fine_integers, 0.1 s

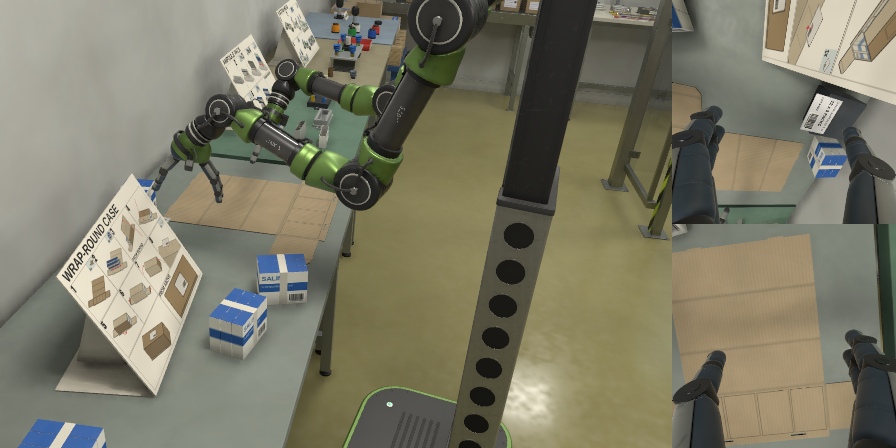R 662 -254 144, 31 3 -95, 15 -99 1, 126, tips 0 -75 146, 12 74 147, -12 74 147. L 644 191 208, 16 -6 -99, 92 36 13, 126, tips 0 75 145, 12 -74 147, -12 -74 147. Base. Camera -104 1394 908, 26 -83 -49, -94 -33 6
66200,-25389,14381,-30841,-2375,-4876,12610,0,-7486,14558,1151,7365,14673,-1152,7364,14674,64367,19064,20798,16823,24552,639,12610,0,7518,14543,1151,-7405,14655,-1152,-7406,14654,0,0,0

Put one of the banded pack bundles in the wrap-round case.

67595,-30705,14633,-30619,-178,-7194,12610,0,-7483,14560,1152,7360,14675,-1151,7360,14675,59895,19751,23843,14029,25714,825,12610,0,7519,14542,1151,-7410,14652,-1152,-7410,14652,3,3,1
